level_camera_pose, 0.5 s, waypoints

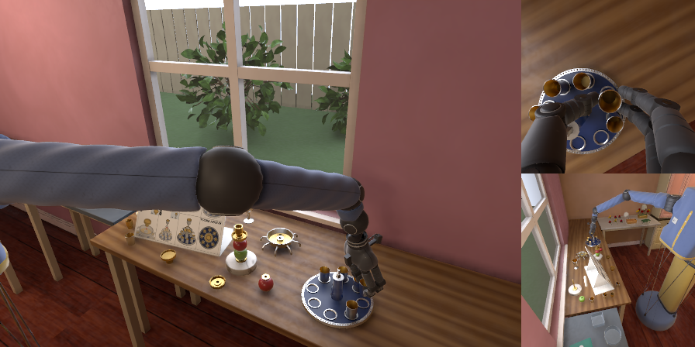R 297 794 812, 23 97 10, 43 -1 -90, 28, tips 0 -25 176, 15 26 178, -15 25 178. Base. Camera 898, -2 44 90, 100 4 0
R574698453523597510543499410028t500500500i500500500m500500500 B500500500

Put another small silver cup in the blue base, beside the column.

R574705453524596510542499409013t500502500i500498500m500497499
